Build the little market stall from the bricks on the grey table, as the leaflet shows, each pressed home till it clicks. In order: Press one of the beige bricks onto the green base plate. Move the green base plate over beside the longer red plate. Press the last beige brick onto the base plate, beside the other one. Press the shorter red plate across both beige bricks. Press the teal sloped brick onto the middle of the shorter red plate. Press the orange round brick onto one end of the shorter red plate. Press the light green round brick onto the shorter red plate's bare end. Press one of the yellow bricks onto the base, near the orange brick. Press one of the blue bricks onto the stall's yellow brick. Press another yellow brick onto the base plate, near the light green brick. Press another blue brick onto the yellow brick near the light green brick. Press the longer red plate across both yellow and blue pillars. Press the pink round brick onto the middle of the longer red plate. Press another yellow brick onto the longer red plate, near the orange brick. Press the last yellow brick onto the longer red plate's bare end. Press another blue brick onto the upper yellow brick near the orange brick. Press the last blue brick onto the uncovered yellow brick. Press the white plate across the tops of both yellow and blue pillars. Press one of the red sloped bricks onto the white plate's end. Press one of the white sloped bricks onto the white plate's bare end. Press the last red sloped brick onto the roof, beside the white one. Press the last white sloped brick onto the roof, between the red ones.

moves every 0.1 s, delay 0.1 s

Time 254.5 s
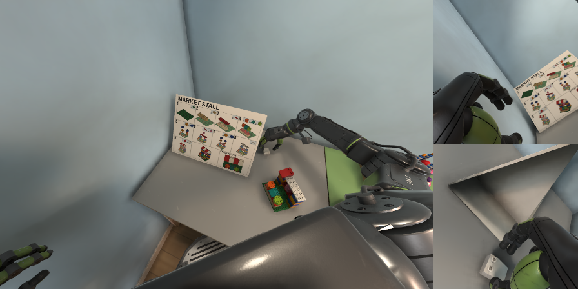C552 R569650362500600500401500513042t515518624i523576625m507575625r490540566l479540559e611584293 L415593246533564569472577442042t515482624i524424626m506425625r490460566l479461559e404524156 E481551

R500515500
R500508500
hold
hold
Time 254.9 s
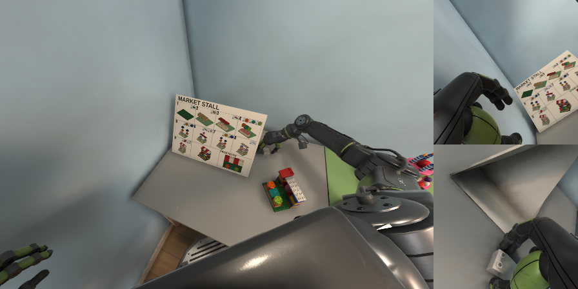C552 R569655362500600500401500514042t515518624i523576625m507575625r490540566l479540559e610586293 L415593246533564569472577442042t515482624i524424626m506425625r490460566l479461559e404524156 E481551

Rt500506500i500495500m500494500
Rt500512500i500489500m500488500
Ri500489500m500488500
Rt500501500i500498500m499500500
Rt501513496i500497498m499496497r500500498l500500499
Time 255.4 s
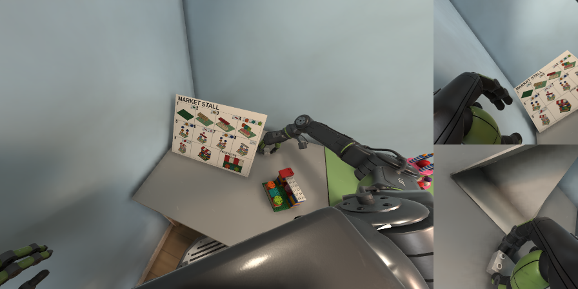C552 R569655362500600500401500514028t515524625i523567626m507567626r490540566l479540559e610586293 L415593246533564569472577442042t515482624i524424626m506425625r490460566l479461559e404524156 E481551

Rt503528490i499490496m499489494r500500497l500500497
R499498501t504537484i498484494m499483492
R499488500t503534486i498483495r500500497
R500476500t503534485i498481494m500481492r500500497l501500498
